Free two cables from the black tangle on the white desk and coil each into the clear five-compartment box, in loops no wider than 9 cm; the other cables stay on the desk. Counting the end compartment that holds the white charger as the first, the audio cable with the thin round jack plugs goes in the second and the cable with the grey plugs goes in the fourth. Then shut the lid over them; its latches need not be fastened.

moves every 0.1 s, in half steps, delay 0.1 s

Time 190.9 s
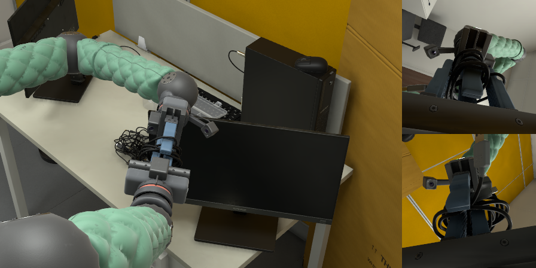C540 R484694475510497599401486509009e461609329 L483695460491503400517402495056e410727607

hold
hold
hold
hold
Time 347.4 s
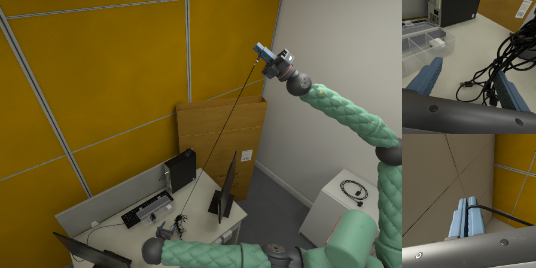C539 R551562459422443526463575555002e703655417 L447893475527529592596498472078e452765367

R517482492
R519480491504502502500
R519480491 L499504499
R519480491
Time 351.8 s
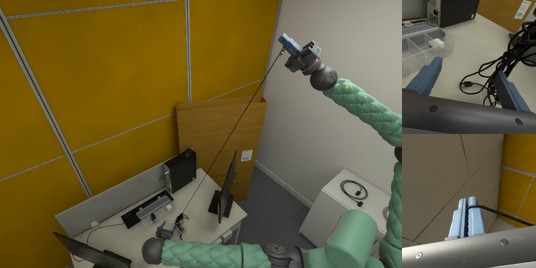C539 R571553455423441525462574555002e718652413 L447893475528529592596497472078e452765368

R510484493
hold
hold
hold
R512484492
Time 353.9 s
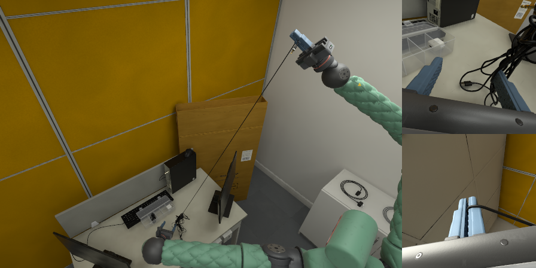C539 R580550454423441525462574556002e725651410 L447893475528529592596497472078e452765368

R517484492
R519484491
R519484491
R520484493
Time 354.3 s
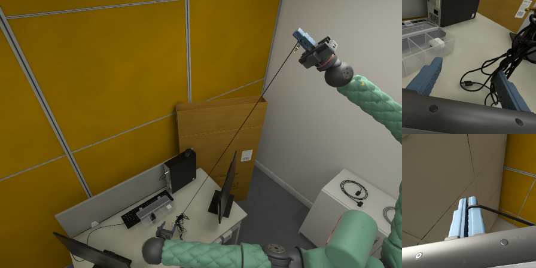C539 R582549453423441525462574556002e726651409 L447893475527529592596498472078e452765368

R520484493
R520482493
R520482493
R517482492
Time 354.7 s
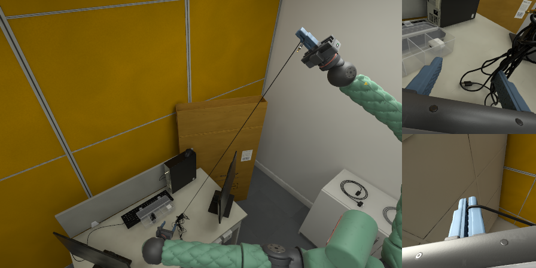C539 R584548453423441525462574555002e728650408 L447893475528529592596497472078e452765368

R515482492
hold
hold
hold
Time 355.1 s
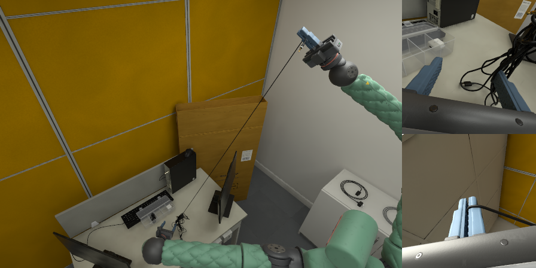C539 R584548453423441525462574555002e729650407 L447893475528529592596497472078e452765368

R513484494
R517484492
R522482491
R523480490
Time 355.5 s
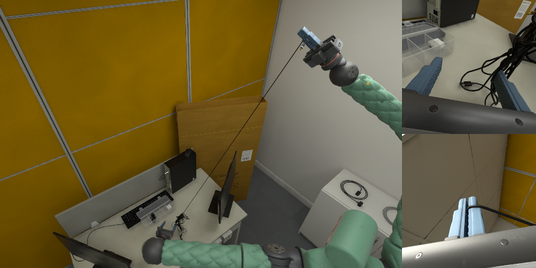C539 R586548453423441525462574555002e730650407 L447893475528529592596497472079e452765368

R523480490
R522480491
R522478491
R523478490
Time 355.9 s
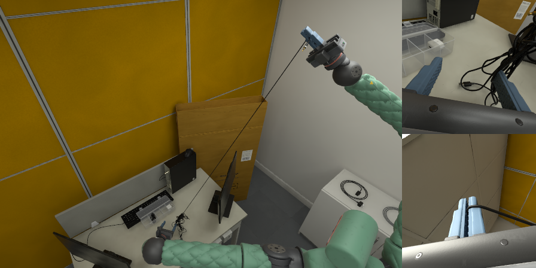C539 R588547452423441525462574555002e731650406 L447893475528528592596497472079e452765368

R523478490
R525476489
R526476490
R526476490
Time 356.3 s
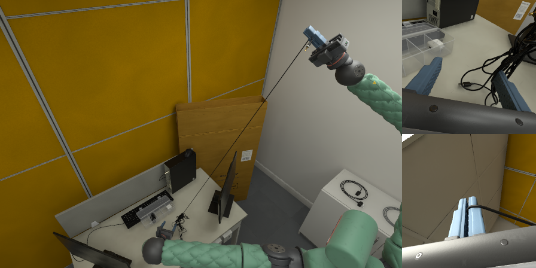C539 R590547452423441525461574555002e733650406 L447893475528528592596497472079e452765368

R526476490
R523476490
R523476490
R526474490
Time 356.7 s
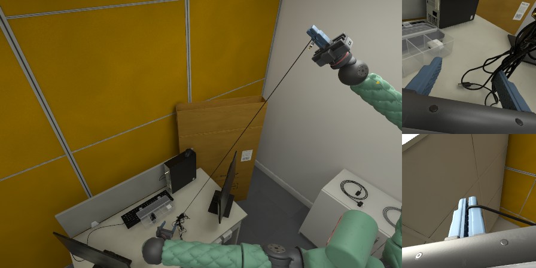C539 R592546451423441525461574555002e735650405 L447892475528528592596496472079e452765368

R526474490
R527474489
R527474489
R503492494500500500500 L501496499500500500500
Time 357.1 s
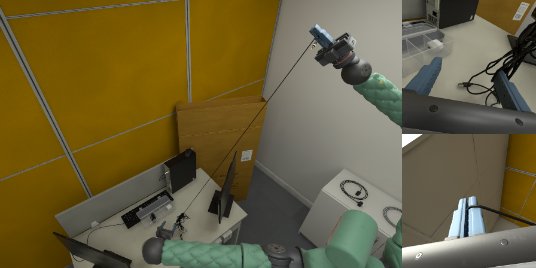C539 R594545451423441525461574555002e736650404 L447892475528528592596496471079e452765368

R497494497
hold
hold
hold
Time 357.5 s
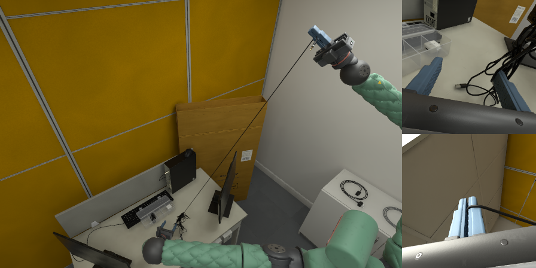C539 R592546451423442526461575554002e735650404 L448892475530526592595494470078e452765368

hold
hold
R507494493
R503502494
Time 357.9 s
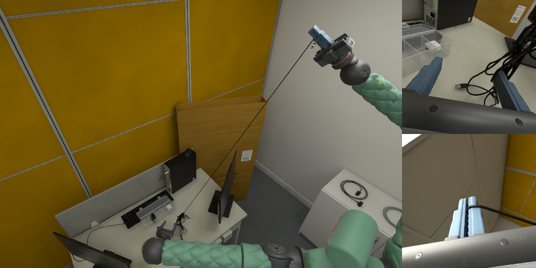C539 R593547451423442526461575554002e736650404 L448891475530526592595494471078e452765368

R502506496
R502504496
R506490495 L499500499
R512478492
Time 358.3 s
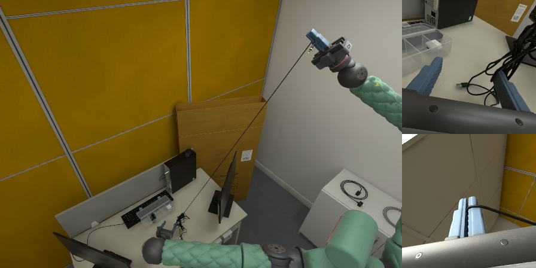C539 R592548451423442526461575554002e736651405 L448892475530527592596495471078e452765368

R516472488
R519468488
R519466491
R519466494
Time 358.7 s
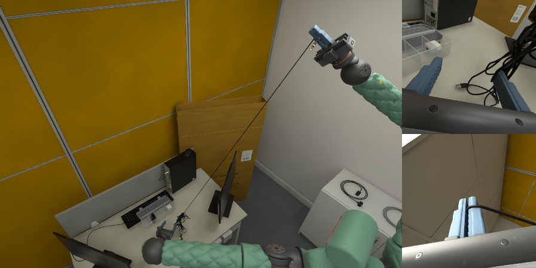C539 R593545450423442525461575553002e735649403 L448891475530526592595494471079e452765367

R517472495
R513480494
R509494495
R503506494
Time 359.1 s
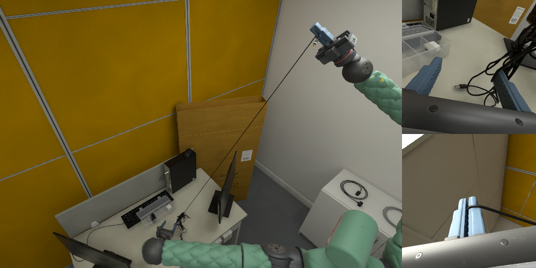C539 R593545451423442526461575553002e735649403 L448891475530525592595493470079e452765367

R500514497
R499514496
R505498493
R510478491
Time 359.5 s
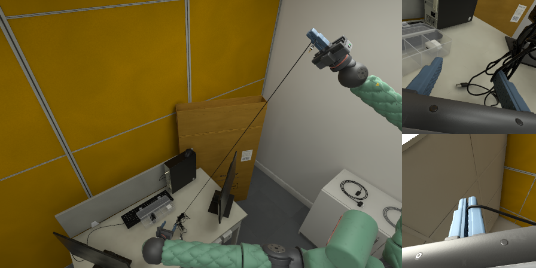C539 R592548451423442526461575554002e736651405 L448892475530527592595494471078e452765368

R515468489
R518466490
R519466491
R522464494 L497504500
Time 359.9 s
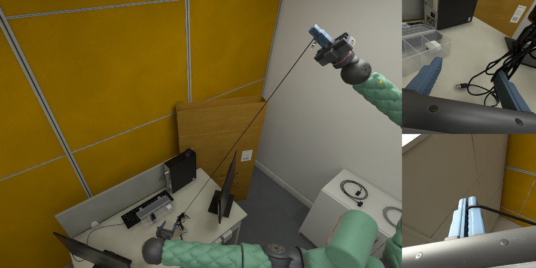C539 R593545450423442525461575554002e735649404 L448891475530526592595494471079e452765367

R520470495
R516478494
R509494495
R503508494
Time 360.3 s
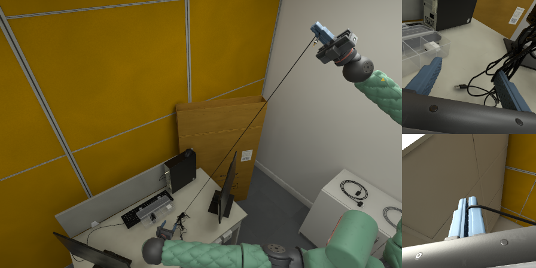C539 R594544451423442526461575553002e735649402 L448891475530525592595493470079e452765367

R499516496
R497516497
R503498494
R510478491
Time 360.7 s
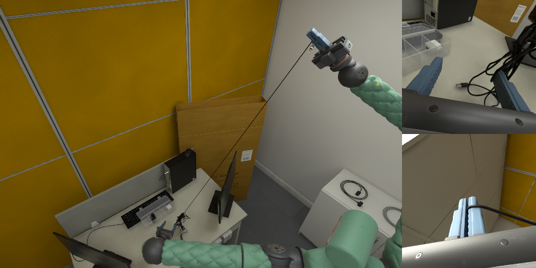C539 R592548452423442526461575554002e736651406 L448892475530527592595494471078e452765368

R516468488
R521464487
R522462488
R522460494
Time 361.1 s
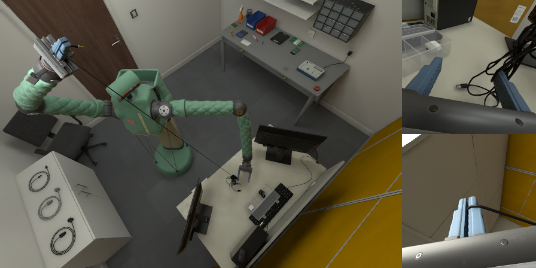C563 R402575361579442480542575449002e257680399 L549922347476526406403494523079e538795453

R480468503
hold
R484478505
hold
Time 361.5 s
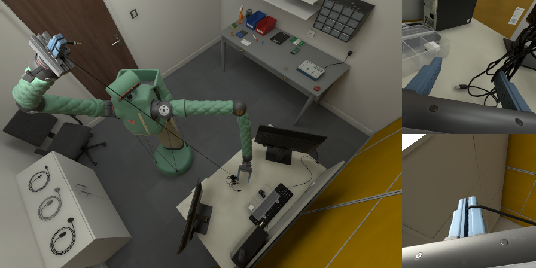C563 R401573361579442479542575450002e258679400 L549921346476525406403493523079e538795453

hold
hold
R491492507
R495504507
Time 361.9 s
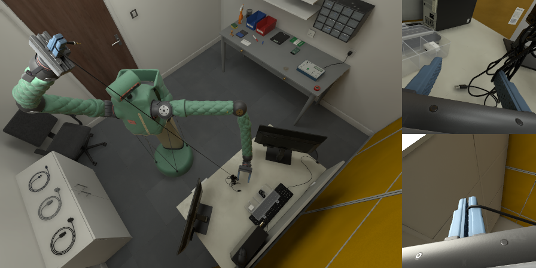C563 R402574361579442479542575450002e258679400 L549921346476525406403493523079e538795453

R498512504
R500512503
R494496502
R488478507
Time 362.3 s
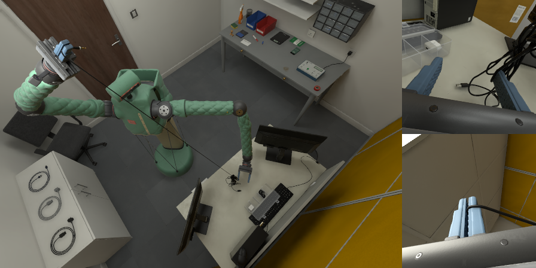C563 R403577360578442479542575449002e257681397 L549922346476526407403494523078e538795453

R483468511
R481464512
R479462509
R479464506
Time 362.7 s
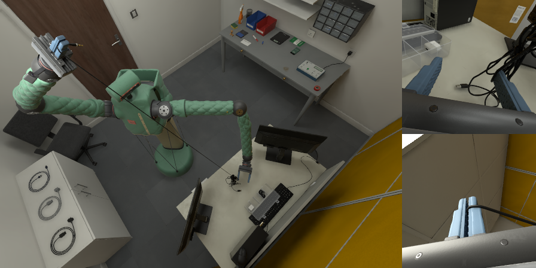C563 R402573361579442480542575449002e258679400 L549921347476526406403494523079e538795454

R480470503
R482478504
R488492504
R497504505
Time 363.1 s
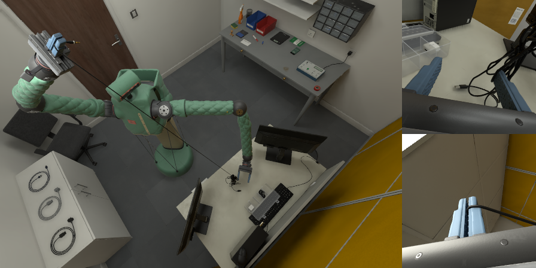C563 R401573361579442479542575450002e258679401 L549921346476525406403493523079e538795453

R499512506
R502514506
R494496505
R488478507
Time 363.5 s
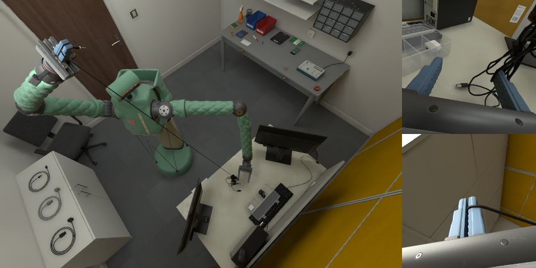C563 R403577361578442479542575449002e257681398 L549922347476526407403494523078e538795453

R482468509
R479462509
R476458509
R478460507
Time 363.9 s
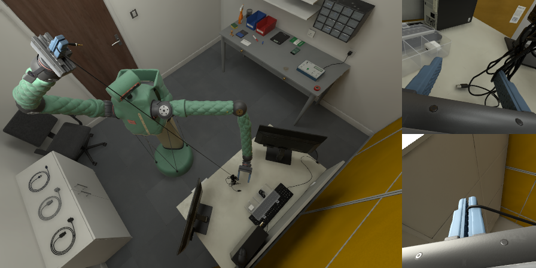C563 R402573361579442480542575449002e258679400 L549921347476526406403494523079e538795453

R478466505
R481476505
R489494506
R497508505
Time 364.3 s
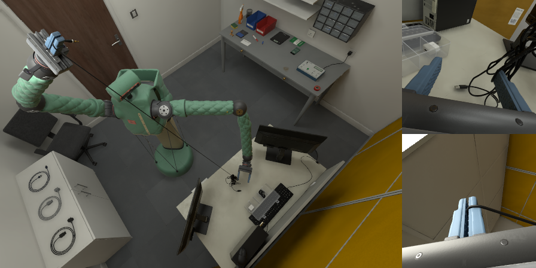C563 R401573361579442479542575450002e258679401 L549921346475525406403493523079e538795453

R501516504
R502518503
R495498504
R486476508
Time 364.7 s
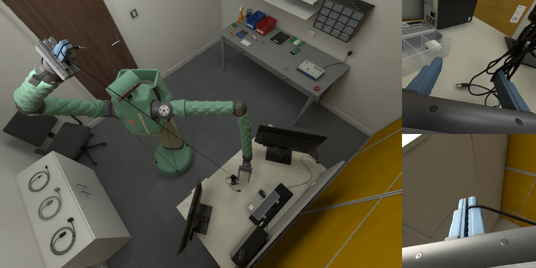C563 R403577360578441479542575449002e257681397 L549922346476527407403494523078e538795453

R481464512
R477460510
R476456509
R477456506
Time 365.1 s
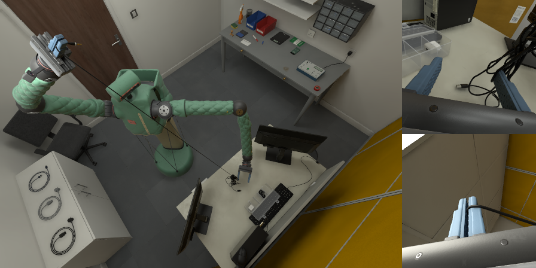C563 R401572361579442480542575449002e258679401 L549921347476526406403494523079e538795454

R478464505
R481476505
R488494504
R497510505
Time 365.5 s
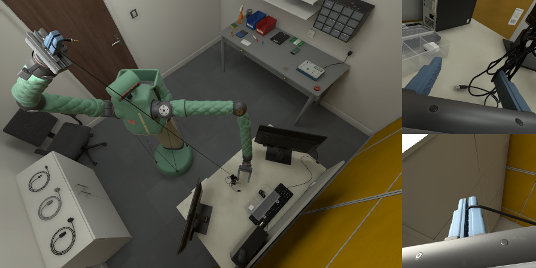C563 R401571361579442479542575450002e259678402 L549921346475525406403492523080e538795453

R501520504
R504520505
R497500505
R488474507
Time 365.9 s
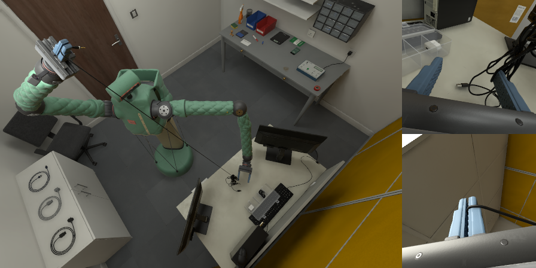C563 R403577360578442479542575449002e257681398 L549922347476526407403494523078e538795453

R480462510
R476456511
R473454508
R474452505
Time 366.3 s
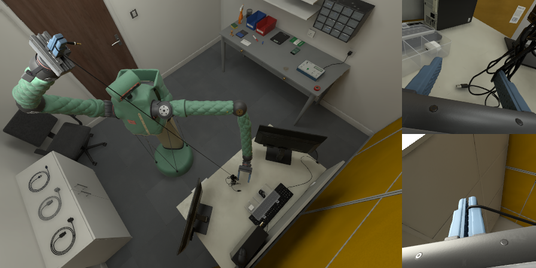C563 R401572361579442480542575450002e258678401 L549921347476525406403493523079e538795454

R475460504
L507512502504498492507
hold
R482476506
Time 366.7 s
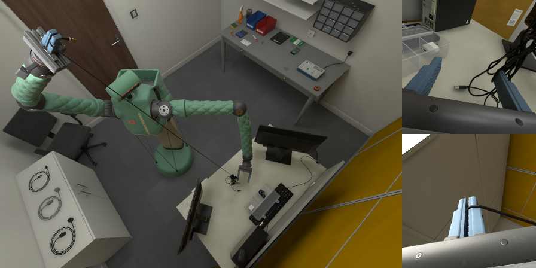C563 R400570361579442479542576450002e259678402 L549921346475524406403492524080e538795453

L507512502506496488500
hold
hold
hold
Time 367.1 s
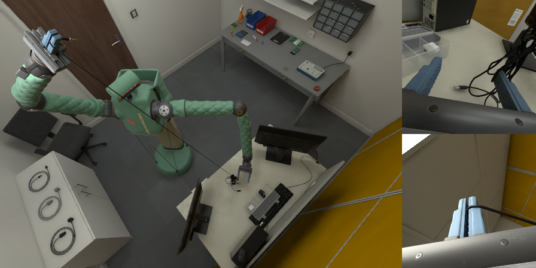C563 R400570361579442479542576450002e259678402 L549921346475524406403492524080e538795453

hold
hold
R487488506
R492500506
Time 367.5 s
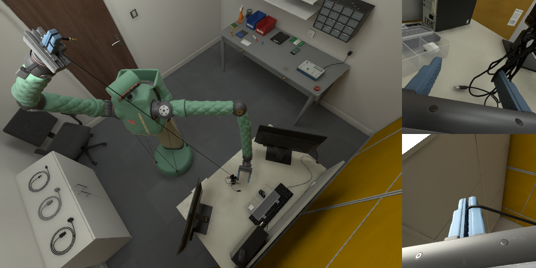C563 R400570361579442479542575450002e259678402 L549921346475524406403492524080e538795453

R495508504
R498510504
R501512504 L504508502
R502516506 L502504503502498493490
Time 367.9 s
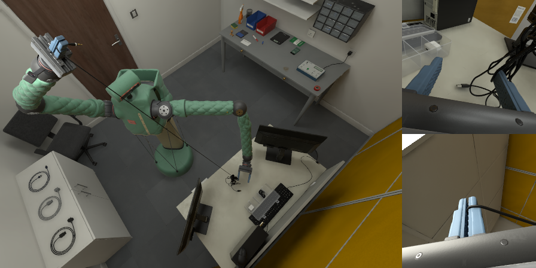C563 R402575361579442479542575449002e258680399 L549922346476526406403494523078e538795453

R499508506 L494502505
L485500504502498496464
L481498505
L479498506502498496471
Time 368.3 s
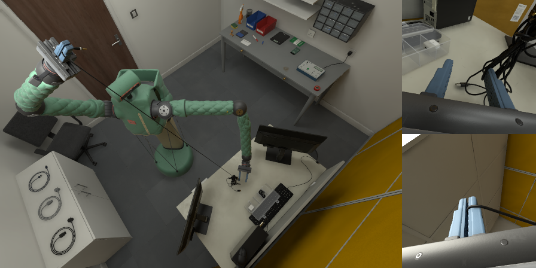C563 R403578361579442480542575449002e257681397 L547922347477527406403495523040e538795454

L479498506
L481500505502500499479
L481500505
L482500506
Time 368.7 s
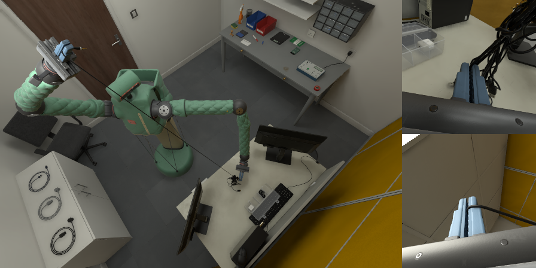C563 R403577361579442480542575449002e257681397 L542922348476527406403495523003e538794455

L488500504
hold
hold
hold
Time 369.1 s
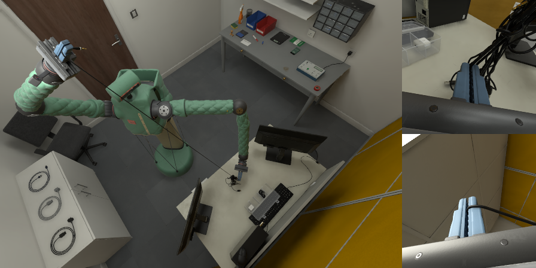C563 R403577361578442480542575449002e257681397 L540922348477527407403496523003e538794455

hold
hold
hold
R495494507
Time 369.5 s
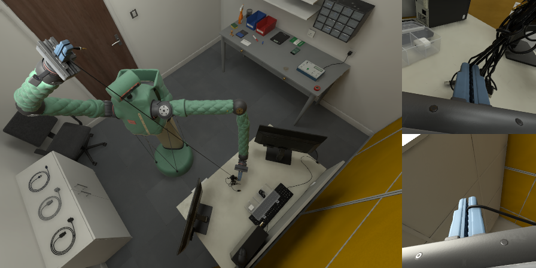C563 R403577361578442480542575449002e257681397 L540922348477527407403496523003e538794455

R495496507
R497498505
R495496507
R489482506
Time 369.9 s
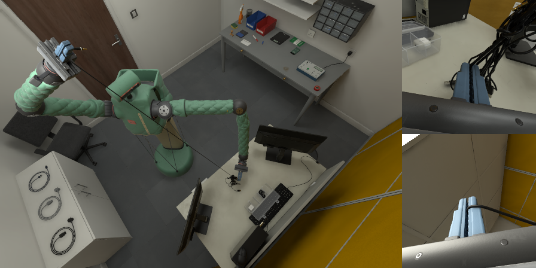C563 R403578361578441480542575449002e257681397 L540922349477527407403496523003e538794455

R483466508
R479458509
R475452510
R473450508
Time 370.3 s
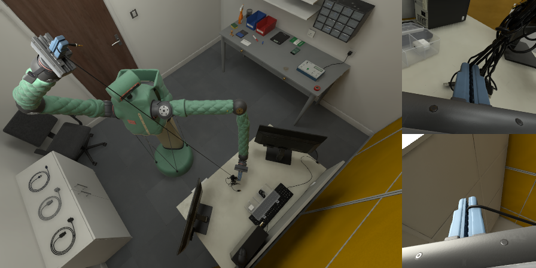C563 R402573361579442480542575449002e258680399 L540921348476525406403495524003e538794455

R471448508 L505506503505496496500
R475458507
R479472506
R492500503
